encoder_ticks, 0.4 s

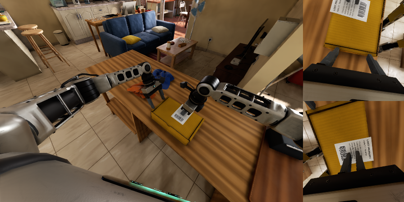R joints 62 31 -78 97 66 -79 1, 450 -78 900, 9 17 -98, 88 -47 0, 14. L joints 61 21 -70 57 94 -82 -90, 498 73 883, -25 -45 -86, -87 50 -1, 83. Torso joints 481. Base. Head 14 50. Camera 113 19 1350, 63 15 -76, 24 -97 0
2753,2405,1163,3149,2798,1151,2060,14,2747,2281,1256,2699,3115,1115,1019,83,481,0,0,2048,2206,2615

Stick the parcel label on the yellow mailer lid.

2751,2396,1170,3065,2811,1175,1987,14,2740,2276,1248,2690,3104,1124,1018,84,480,0,0,2048,2204,2614
